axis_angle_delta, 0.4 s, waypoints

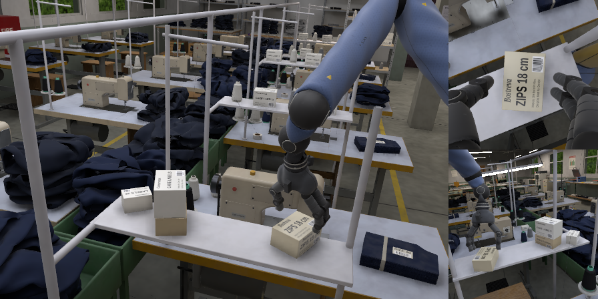R 340 -641 96, -29 -11 -95, -34 94 -1, 108, tips 0 -66 177, 15 64 178, -15 64 178. Camera 996 72 670, -45 -81 -38, -88 47 5

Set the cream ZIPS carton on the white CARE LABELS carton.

position: 0.3 0.1 -5.5; rotation: 0.97 -0.22 -0.05 0.5; gripper: 10.8; thumb: 0.0 0.0 0.0; index: 0.0 0.0 0.0; middle: 0.0 0.0 0.0
